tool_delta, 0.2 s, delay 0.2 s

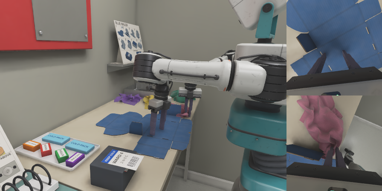R 284 411 1079, 1 100 7, 99 0 -17, 11. L 82 410 853, -5 100 4, 62 0 78, 70. Base. Camera 429, 1 27 96, 100 -3 0

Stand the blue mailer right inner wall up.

R500500500500500500494 L511514434496500496503 B500500500
